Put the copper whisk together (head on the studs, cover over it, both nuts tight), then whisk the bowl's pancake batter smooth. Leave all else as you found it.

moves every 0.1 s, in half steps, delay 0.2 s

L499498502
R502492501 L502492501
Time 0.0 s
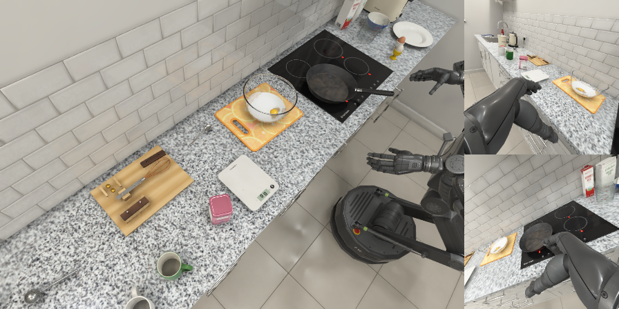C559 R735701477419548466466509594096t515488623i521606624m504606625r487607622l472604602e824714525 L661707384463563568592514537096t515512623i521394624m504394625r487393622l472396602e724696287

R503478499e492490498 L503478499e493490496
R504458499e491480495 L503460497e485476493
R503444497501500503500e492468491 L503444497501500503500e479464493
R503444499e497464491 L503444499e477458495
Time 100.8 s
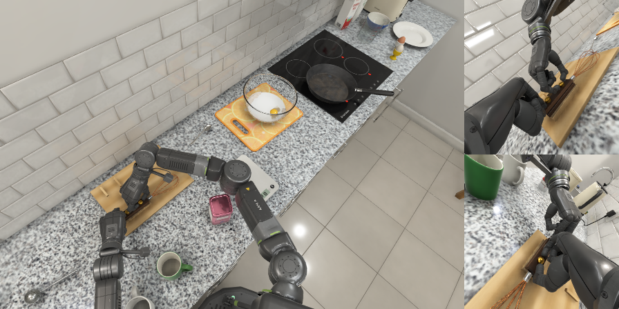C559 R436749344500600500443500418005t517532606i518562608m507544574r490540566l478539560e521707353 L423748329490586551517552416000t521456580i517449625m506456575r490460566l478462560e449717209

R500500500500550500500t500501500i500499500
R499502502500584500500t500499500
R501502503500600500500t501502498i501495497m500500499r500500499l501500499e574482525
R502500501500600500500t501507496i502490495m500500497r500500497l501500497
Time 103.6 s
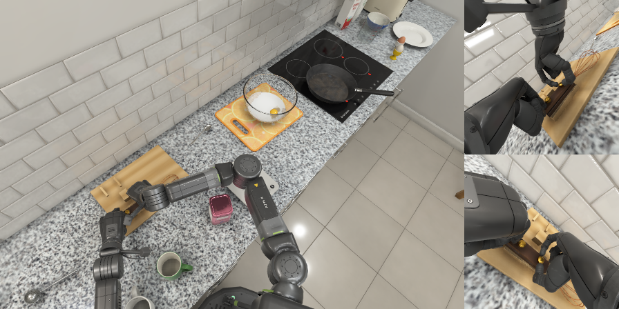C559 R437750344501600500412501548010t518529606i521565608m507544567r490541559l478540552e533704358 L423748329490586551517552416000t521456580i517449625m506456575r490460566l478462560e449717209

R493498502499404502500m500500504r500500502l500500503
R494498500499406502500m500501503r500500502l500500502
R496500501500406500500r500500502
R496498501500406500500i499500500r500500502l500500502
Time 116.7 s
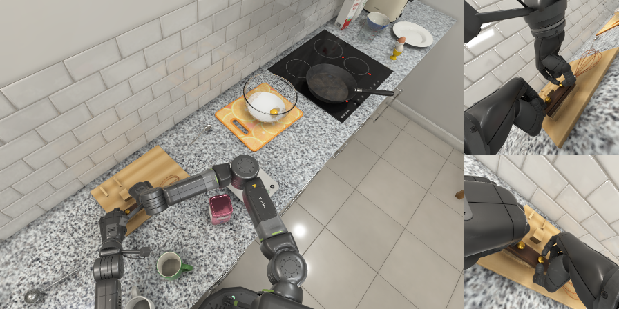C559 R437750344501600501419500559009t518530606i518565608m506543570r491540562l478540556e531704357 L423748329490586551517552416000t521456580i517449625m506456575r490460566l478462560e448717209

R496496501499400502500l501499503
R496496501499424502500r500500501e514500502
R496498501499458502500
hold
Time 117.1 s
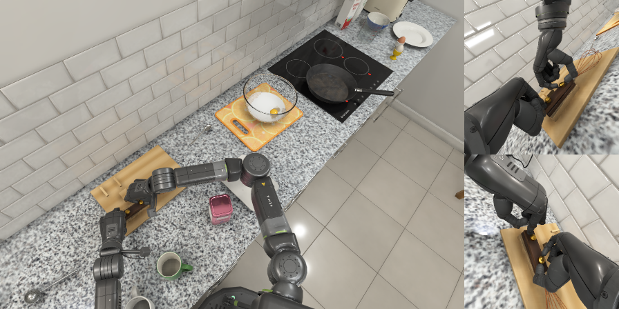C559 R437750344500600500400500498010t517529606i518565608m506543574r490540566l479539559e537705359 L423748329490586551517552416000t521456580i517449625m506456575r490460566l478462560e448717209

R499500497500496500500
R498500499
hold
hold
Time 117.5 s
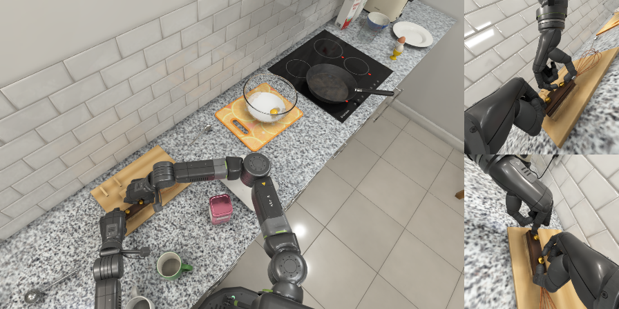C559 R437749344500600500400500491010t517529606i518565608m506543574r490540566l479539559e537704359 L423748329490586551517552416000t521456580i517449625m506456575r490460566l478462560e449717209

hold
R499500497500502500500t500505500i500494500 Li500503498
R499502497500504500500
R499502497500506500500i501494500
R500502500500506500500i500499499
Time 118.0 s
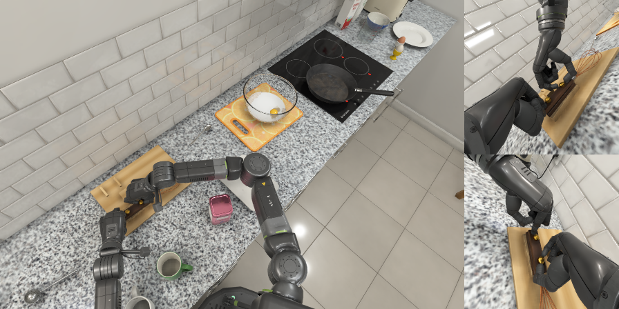C559 R437750344500600500400500492004t517532607i518561609m506543574r490540566l479539559e537704359 L423748329490586551517552416000t521456580i517449625m506456575r490460566l478462560e449717209

R500502500500506500500t500501500
R500502500500510500500t501500499i501495498
R501500498501536498500t501508495i502487494m500500498r500500498l500500498
R501500498501564498500t502516490i504481488m500500497r500500497
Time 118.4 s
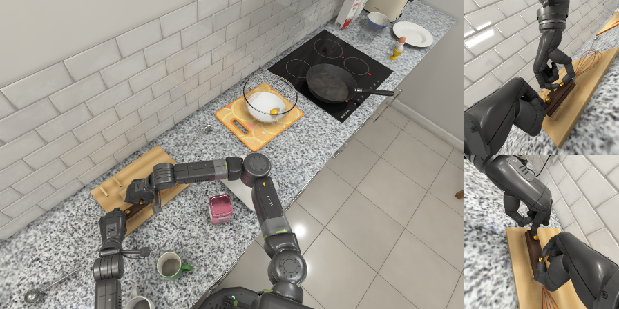C559 R437750344499600500400499497003t517534606i518561608m506543574r490540566l479539559e537704359 L423748329490585551517552416000t521456580i517449625m506456575r490460566l478462560e449717209

R501500498501584498500t503519488i505479486m500500497l501500497
R503500499500590500500t503520487i505478485m500500497r500500497e465494491
R501500498500590500500m500500497r500500497l501501498
R501500498502588501500m500500497r500500497l500500498
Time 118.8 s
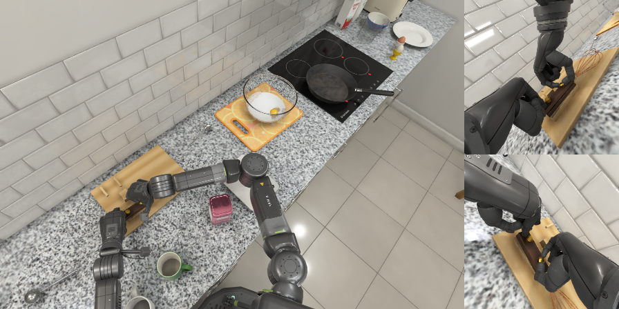C559 R437750344500600500410500544002t518534606i518560608m506543570r490540563l479539556e534704358 L423748329490586551517552416000t521456580i517449625m506456575r490460566l478462560e449717209

R500500500500588500500m500500497r500500497l500500498
R500500500500588500500e433498475
R498500499500590500500t502519488i504480486m500500497r500501497l500501498
R499500497501584498500t502515491i503484490m500500497l500501498
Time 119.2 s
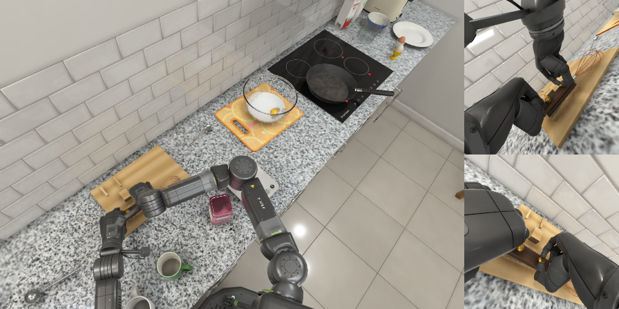C559 R437750344500600500450500587003t517533606i518559609m506544566r491540559l479540554e522704354 L423748329490585551517552416000t521456580i517449625m506456575r490460566l478462560e449717209

R499500497501556498500t503514492i503485491l500501498
Rt504510495i501489494m500501498r499501498l500501498
Rt505509495
R500500500500500500500t505512494i503487493m500501499r499501499
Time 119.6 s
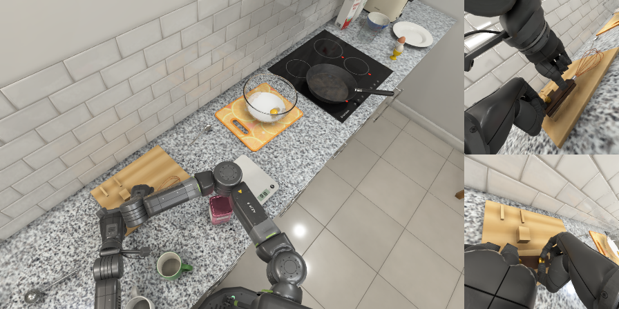C559 R437750344500600500487500599002t515534606i518559608m506544563r490541557l478541551e513704349 L423748329490585551517552416000t521456580i517449625m506456575r490460566l478462560e448717209

Rt504514492i503485491r500502500
Rt501507497i500492496r500501500
R497500497500496500500t499500500i497500500r500499500
R499500497500494500500t500499500i498501500
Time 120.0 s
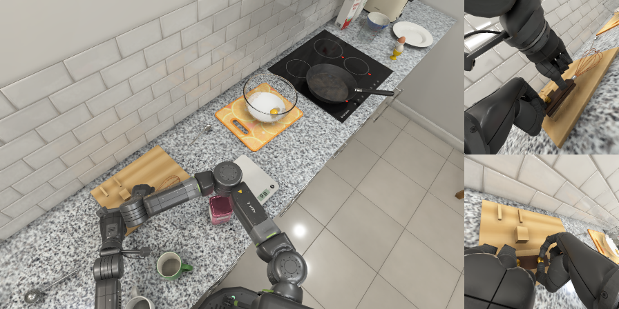C559 R437750344500600500488500599003t516534606i520558609m506545562r490543556l478542551e513704349 L423748329490586551517552416000t521456580i517449625m506456575r490460566l478462560e448717209

R501500498500494500500t501498500i499502500
R500500500500474500500t500497501i499503500
R499498502500436500500t500496500i499503500e554492528
R499498502500404500500i499506500m500499505r500499502l501498502
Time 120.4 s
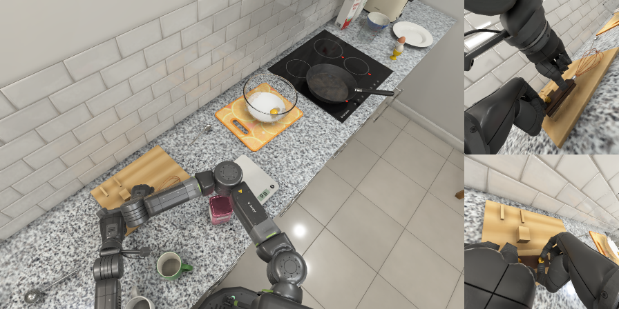C559 R437750344500600500481500598006t516532607i518561609m506545562r490541556l478542550e514704350 L423748329490585551517552416000t521456580i517449625m506456575r490460566l478462560e448717209

R499498502500392500500t501498499i499504499m500498507r500499506l500498505
R499500502500388500500i500502499m500498508r500499505l500499504
R497498501500386500500t501500500m500500506l500499506e574498523
R496496501499390502500t501500500m500501504r500501504
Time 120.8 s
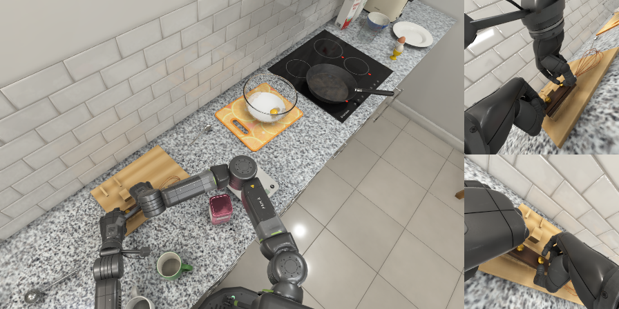C559 R437750344501600500424501565010t516528606i517565608m506543569r490540561l478540555e529704357 L423748329490586551517552416000t521456580i517449625m506456575r490460566l478462560e449717209

R494496500499398502500m500501503r500500504
R494498500499412502500r500500503l501500502
R495498503499444502500r500500502
R497498501499474502500
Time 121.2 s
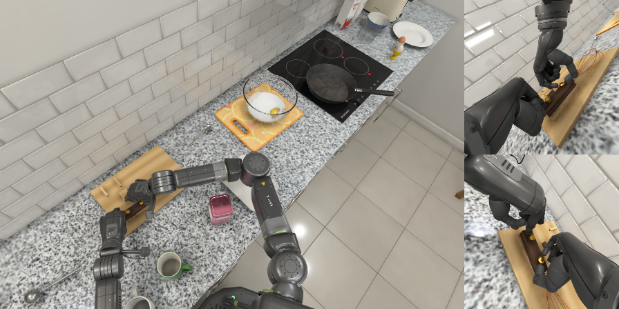C559 R437750344501600501400501503011t517528606i518565608m506544574r490540565l478539559e537704359 L423748329490586551517552416000t521456580i517449625m506456575r490460566l478462560e448717209

hold
hold
hold
hold
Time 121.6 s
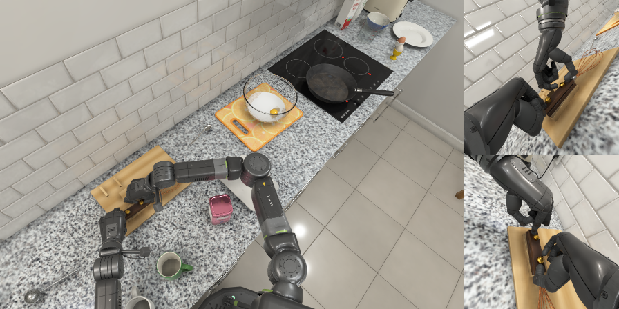C559 R437749344500600501400500491011t517528606i518565608m506544574r490540566l479539560e537704359 L423748329490586551517552416000t521456580i517449625m506456575r490460566l478462560e448717209

Li500503499
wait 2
R499502497500502500500t500502500i500498500
R499504496500504500500t500505500i500495500
R499504496500506500500
R499500497500506500500i501495500
R499500497500506500500i500499500
R498500499499510497500t500501500
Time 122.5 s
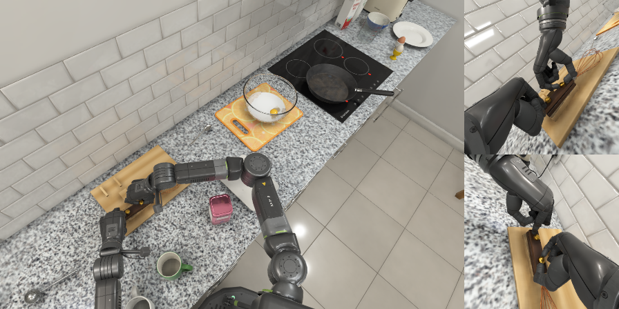C559 R437750344499600500400499494004t517533606i518561608m506544574r490540566l479539560e538704359 L423748329490586551517552416000t521456580i517449625m506456575r490460566l478462560e448717209

R500500500501536498500t501502500i500501499
R501500498500564500500t500503500 Li501504498
R501500498500582500500t500503500e480490496
R499500497500588500500t500501499i500497499
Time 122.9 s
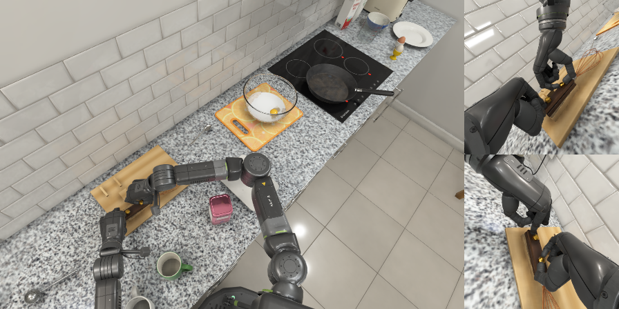C559 R437750344500600500400500510003t517535606i518562608m506544574r490540566l479539560e537704359 L423748329490586551517552416000t521456580i517449625m506456575r490460566l478462560e448717209

R498500499500590500500t501501498i501495498m500500499r500500499l500501499
R499500497500590500500m500500498r500500498l500501498
R499500497500588500500t501502499m500500498
R499500497500588500500t501503499m500500498r500500498l500500498e427498471
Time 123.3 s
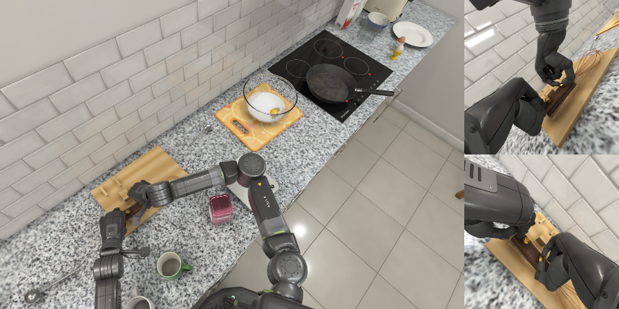C559 R437750344500600500422500563002t517535606i518561607m506544573r490541565l479539559e529703357 L423748329490585551517552416000t521456580i517449625m506456575r490460566l478462560e448717209

R501500498500590500500t501504498i500495498m500500498
R501500498501584498500t501505498m500500498r500500498
R499500497501556498500t502506498i501494498l500500499
Rt502507497m500500499 Li500504498
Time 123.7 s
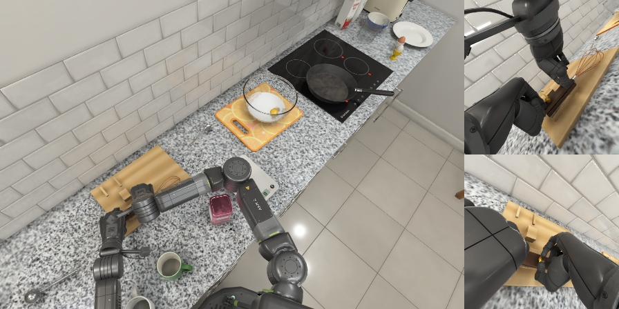C559 R437750343499600500470500595002t517535606i518561607m507544571r490541563l478539557e516704351 L423748329490586551517552416000t521456580i517449625m506456575r490460566l478462560e449717209

Li500504498
Rt503508496i501493497m500500499r500501499l501501499
hold
Rt501505498i500496498
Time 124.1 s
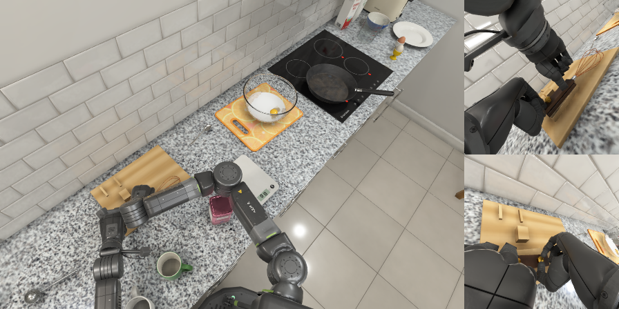C559 R438750343500600500487500599002t516535606i519560607m507544570r490540562l478540556e513704349 L423748329490586551517552416000t521456580i517449625m506456575r490460566l478462560e449717209

R498500499500498500500t500499500i500499500m500500501r500499501l500499501
R498500499500496500500i500501500
R498500499500494500500t500498500i500502500
R500500500500474500500t500497500i500503500
R500498500500436500500t500496500i500503500e550492526
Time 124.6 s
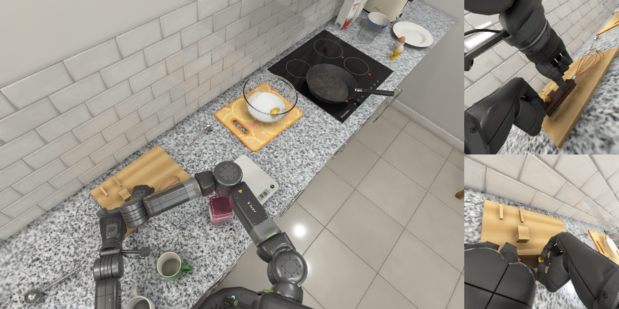C559 R437750343500600500485500599003t516534606i518561607m507544570r490540562l479539556e514704350 L423748329490585551517552416000t521456580i517449625m506456575r490460566l478462560e449717209

R499498502500404500500t501497500i500503500m500500502r500500502l500500502
R499498502500390500500t501498500i499502500m500500503
R497500501500388500500m500500503r500500502 Li500503498
R496498501500388500500t501499500r500500502l501500501e572498523
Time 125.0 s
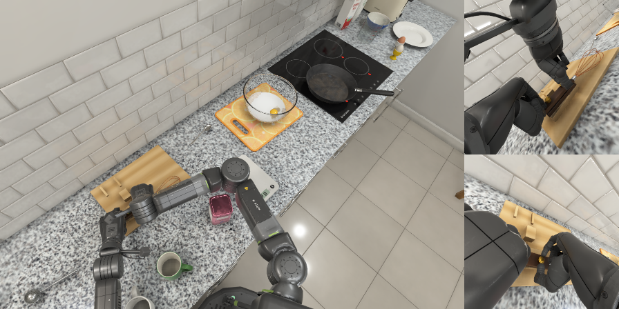C559 R437750344500600500444500583008t517530606i518564607m507544571r490540563l478539558e526703355 L423748329490585551517552416000t521456580i517449625m506456575r490460566l478462560e449717209

R496498501500392500500m500500501
R496496501499398502500l500500501
R496498501497412501500
R496498501499444502500
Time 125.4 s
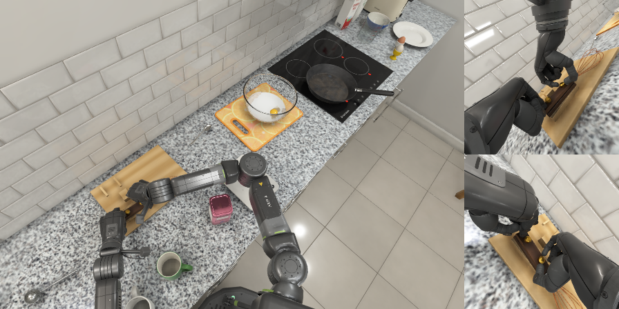C559 R437750344501600501403501525010t518529606i518565607m507544573r490540565l479539559e537703359 L423748329490585551517552416000t521456580i517449625m506456575r490460566l478462560e449717209

R496498501499474502500m500500501
hold
hold
hold
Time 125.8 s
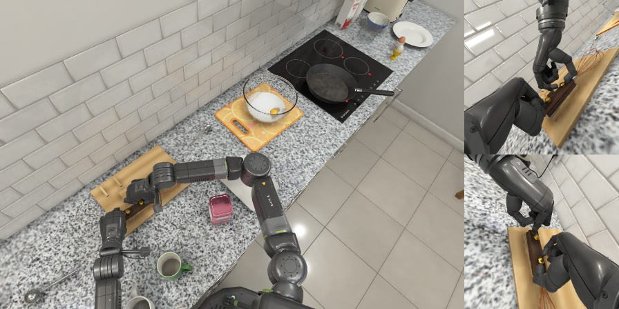C559 R437749344500600501400500491010t518529606i518565607m507543574r490540566l478539559e537704359 L423748329490585551517552416000t521456580i517449625m506456575r490460566l478462560e449717209

R501502498500504500500t500504501i501495501
R501504496
R501504496500506500500t500504500i501495500
Ri500499500
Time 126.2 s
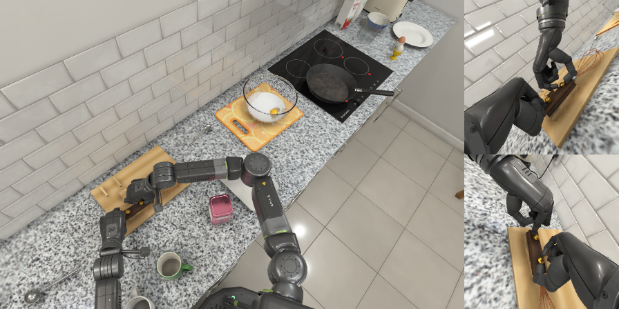C559 R437750344499600500400499493005t518532607i518562608m507543574r490540566l478539559e538704359 L423748329490585551517552416000t521456580i517449625m506456575r490460566l478462560e449717209

R498500499501506498500
R498500499501510498500t500502500i500500499
R498500499500536500500t500502500
R501500498500564500500t500501500
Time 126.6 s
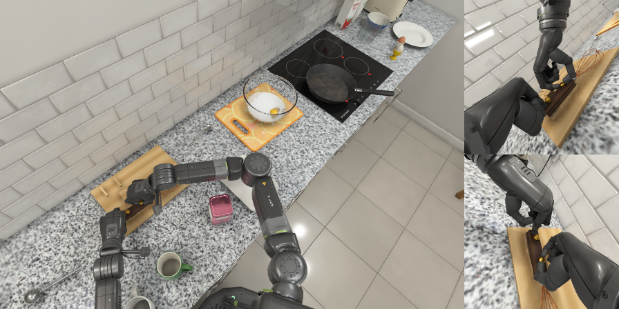C559 R437750344500600500400500497002t518535606i518561608m507543574r490540566l478539559e537704359 L423748329490585551517552416000t521456580i517449625m506456575r490460566l478462560e449717209

R501500498500584500500t501504497i501493497m500500498r500500499l501500499e480490496
R499500497500590500500t501503498i501493498m500500497r500500498l501500498
R500500500500590500500i501493497m500500497r500500497l500500497
R500500500500588500500t501505498i501493497m500500497
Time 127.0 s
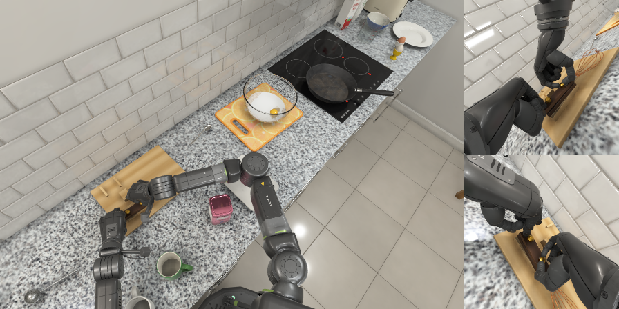C559 R437750343500600500410500544002t517535606i518561608m507544573r490540565l479539558e534703358 L423748329490585551517552416000t521456580i517449625m506456575r490460566l478462560e449717209

R501500498500590500500t502506497i501493497r500501498l500501498
R501500496500588500500t502507496i501493497m500500498e427496471
R501502496501588498500t502508496i501492497
R501500498501584498500i501491496r499500499
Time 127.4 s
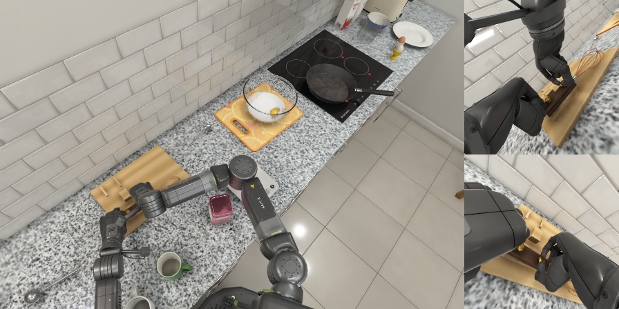C559 R437750343499600500450500587002t517535606i519560607m507544570r490541562l479540556e522703354 L423748329490586551517552416000t521456580i517449625m506456575r490460566l478462560e449717209

R501500498500558500500t502509495m500500499l500500499
hold
Rt503511494i501489495m500500499r500501499
hold
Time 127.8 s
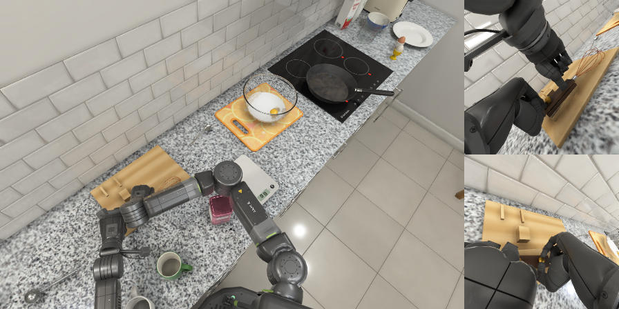C559 R437750343499600501487499599002t516534606i519560608m507544568r490541561l478540555e513703349 L423748329490585551517552416000t521456580i517449625m506456575r490460566l478462560e449716209

R501502498499500497500t504512493i502488494m500500499r500501499
hold
Rt504514492r500500499l501500499
Ri503487493m500501499
